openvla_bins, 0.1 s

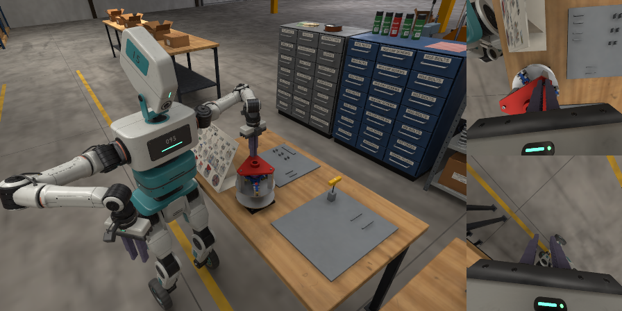R -307 330 901, 4 83 56, -96 -11 25, 30. L 101 -10 1380, 5 83 56, 79 -38 49, 8. Base. Camera 1789, -5 -83 -56

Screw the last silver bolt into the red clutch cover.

128 128 128 128 128 128 60 128 128 128 129 136 133 37 128 128 128
